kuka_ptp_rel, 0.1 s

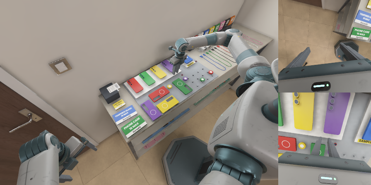R joints 71 66 -75 117 -99 91 -111, 511 -384 60, 1 0 -100, -33 -94 0, 26. L joints -29 126 22 101 119 -74 22, 541 481 253, 0 0 -100, 0 -100 0, 128. Torso joints 722. Base. Camera 270 375 866, 38 -43 -82, -81 -59 -6

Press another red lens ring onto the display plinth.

R: PTP_REL {A1 -0.91, A2 1.92, A3 -0.11, A4 0.74, A5 -0.23, A6 -1.13, A7 -1.02}
L: PTP_REL {A1 -0.05, A2 0.02, A3 0.01, A4 -0.05, A5 0.02, A6 0.01, A7 -0.03}
